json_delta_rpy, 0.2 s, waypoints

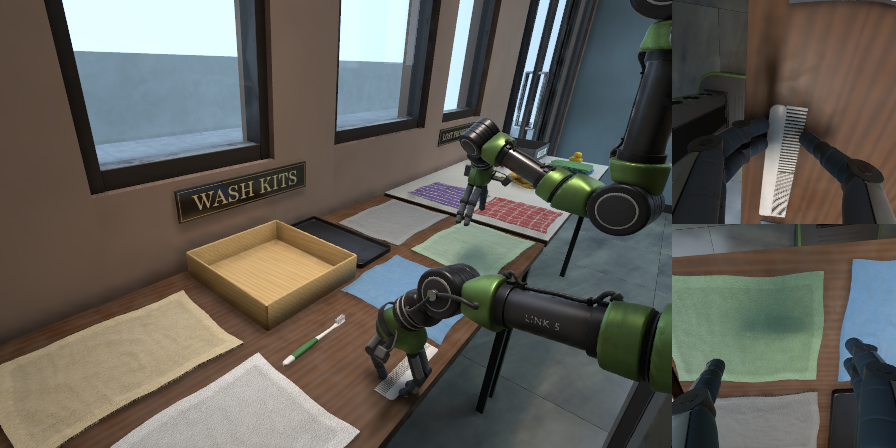R 378 -359 154, 0 0 -100, 0 100 0, 126, tips 0 -75 146, 12 74 147, -12 74 147. L 278 201 17, -1 0 -100, 100 3 -1, 33, tips 0 25 145, 12 -24 146, -12 -25 147. Base. Camera 52 669 546, 58 -71 -41, -76 -64 4

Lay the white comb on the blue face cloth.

{"right": {"position": {"x": 0.0, "y": 0.2, "z": 0.1}}, "left": {"position": {"x": -11.1, "y": -1.0, "z": -0.7}, "rotation": {"roll": -0.2, "pitch": 0.9, "yaw": 7.6}, "grip": 0.28, "thumb": {"thumb_x": 0.0, "thumb_y": 1.2, "thumb_z": 0.3}, "index": {"index_x": 0.0, "index_y": -1.2, "index_z": 0.3}, "middle": {"middle_x": 0.0, "middle_y": -0.7, "middle_z": 0.0}}}
